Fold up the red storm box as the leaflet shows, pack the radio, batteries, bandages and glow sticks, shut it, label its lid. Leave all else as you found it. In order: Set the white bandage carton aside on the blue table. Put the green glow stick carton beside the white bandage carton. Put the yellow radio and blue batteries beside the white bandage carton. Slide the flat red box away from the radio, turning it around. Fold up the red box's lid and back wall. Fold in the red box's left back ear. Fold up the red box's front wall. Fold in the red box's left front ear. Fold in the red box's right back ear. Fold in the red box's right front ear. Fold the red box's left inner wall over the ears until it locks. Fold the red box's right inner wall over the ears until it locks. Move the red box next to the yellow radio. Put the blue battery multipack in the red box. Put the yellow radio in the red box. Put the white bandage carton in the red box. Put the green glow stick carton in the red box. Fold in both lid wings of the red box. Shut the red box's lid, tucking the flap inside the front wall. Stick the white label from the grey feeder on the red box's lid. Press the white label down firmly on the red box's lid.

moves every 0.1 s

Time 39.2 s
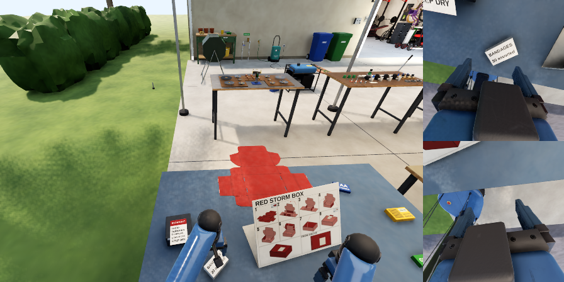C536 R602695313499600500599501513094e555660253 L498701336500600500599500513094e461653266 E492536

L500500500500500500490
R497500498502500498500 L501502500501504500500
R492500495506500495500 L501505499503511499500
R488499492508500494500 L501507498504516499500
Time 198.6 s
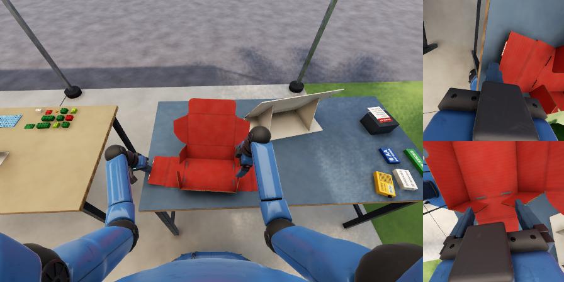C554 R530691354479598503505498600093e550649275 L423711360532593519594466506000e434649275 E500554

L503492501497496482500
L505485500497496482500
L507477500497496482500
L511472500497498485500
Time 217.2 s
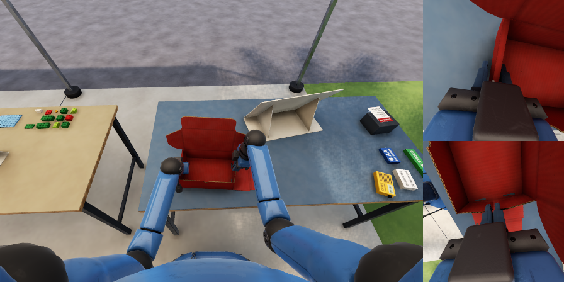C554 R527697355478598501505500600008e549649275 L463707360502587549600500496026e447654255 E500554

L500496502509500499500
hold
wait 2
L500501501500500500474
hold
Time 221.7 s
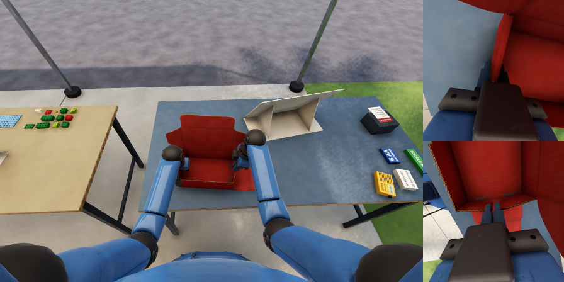C554 R527697354479598501505500600008e549649275 L463710359501598521600500495017e449651267 E500554

L500502497485500501490
L500501498491500501500
hold
L500501500499499500500
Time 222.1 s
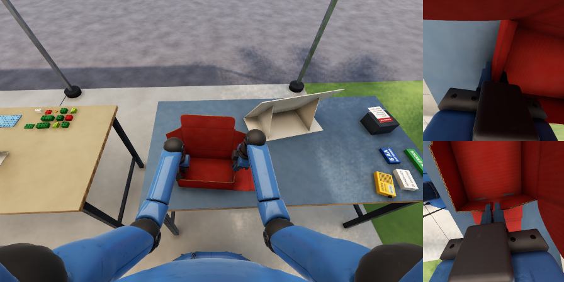C554 R527697354479598501505500600008e549649275 L463710358500600507600500495013e450649274 E500554

L500500500500499500504
hold
hold
L499503501500501500491
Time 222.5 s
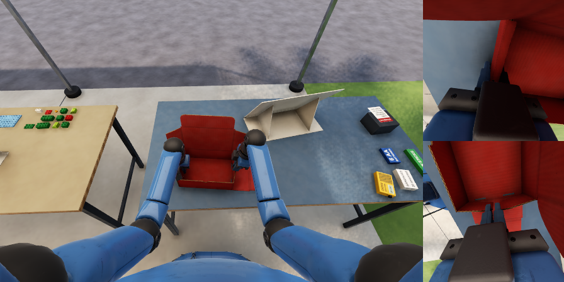C554 R527697354479598501505500600008e549649275 L463710358500600507600500495017e450649274 E500554

L498505501500502500483
L498506500
L499507500
L499509500
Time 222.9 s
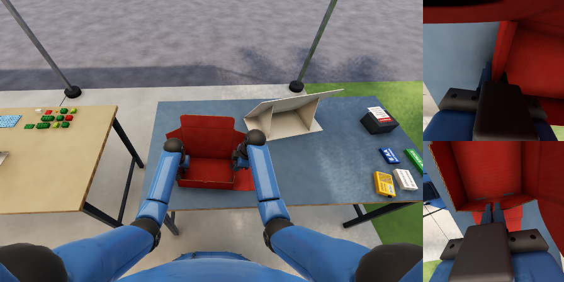C554 R526697354479598501505500600008e549649275 L463711358500600507600500494013e450649275 E500554

L499512500
L499514500
L499516500
L499512499
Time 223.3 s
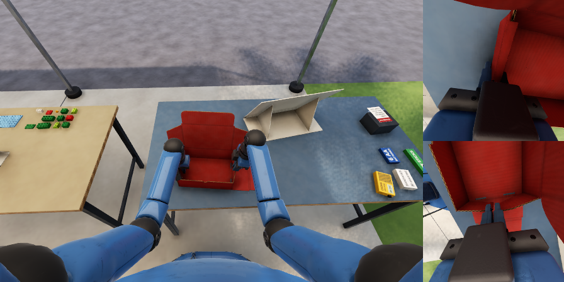C554 R526697355479598502505500600008e549649276 L462712359500600508600500494014e450649276 E500554

L499507499
L499506499
hold
hold
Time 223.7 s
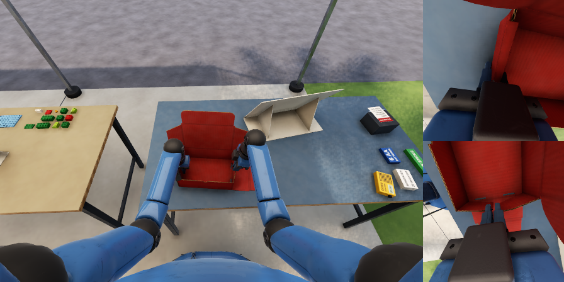C554 R527697354479598501505500600008e549649275 L463712358500600508600500494013e450649275 E500554

L499503501498500500527
L499500503
L499498503
R500501500 L500492501
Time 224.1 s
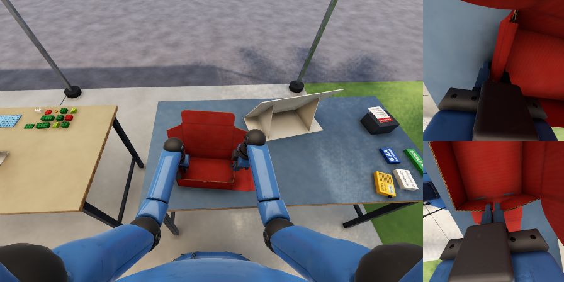C554 R527697354479598501505500600008e549649275 L463712359500600507600500493030e450649275 E500554

L500477499498500500500
L500463500497500500500
L499457500496500501500
L498459500496500502500
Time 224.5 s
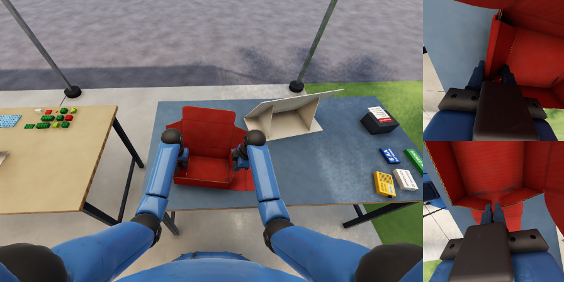C554 R527697354479598501505500600008e549649275 L462698359500600504600500494040e450648278 E500554

L490473501497500506500
L482489501498500510500
L487501501499500507500
L495508500
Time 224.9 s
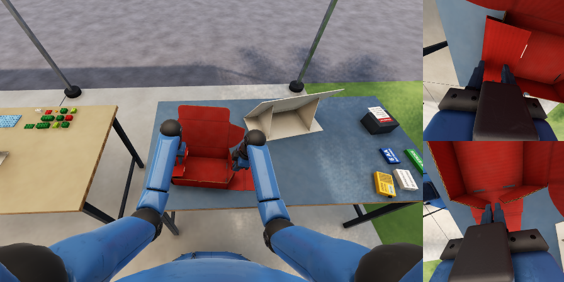C554 R527697354479598501505500600008e549649275 L457690359491600501599509493040e451646281 E500554

L498511500500500501500
L498513500
hold
L497512500
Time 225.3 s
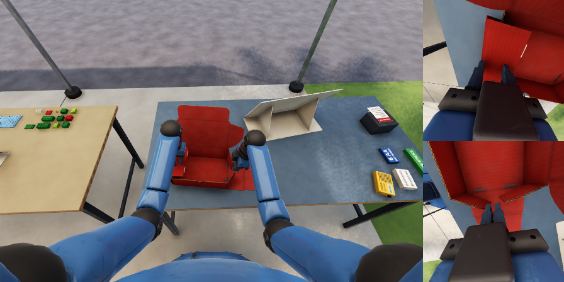C554 R526697355479598501505500600008e549649276 L457691360491600501599509493041e450646282 E500554

hold
hold
R499493502500502500540 L491509501500501502525
R498484503500503500540 L487506502500502502500
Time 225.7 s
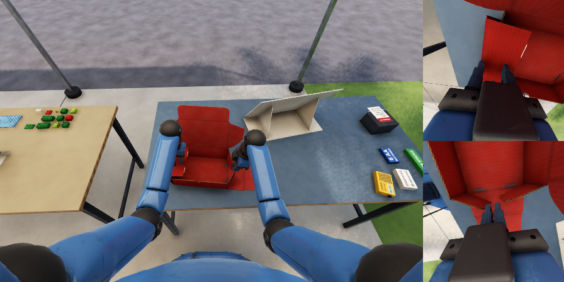C554 R526695354478598501506500600008e549649275 L456691360492600501599508493041e450646282 E500554

R494482504500502499540 L490507502
R490484505500501499540 L494507501501501500500
R493491503499501500540 L497509500501501493500
R498497501500500500539 L498510499500500488500
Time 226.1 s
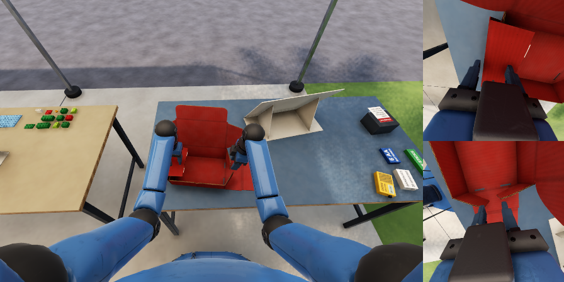C554 R524689355479598502509500600044e548648277 L454692360497600502600503491064e449647281 E500554

R500500500500500500500 L499509499500500486500
L500509499500500485500
L500510499500500486500
L500509499500500488500
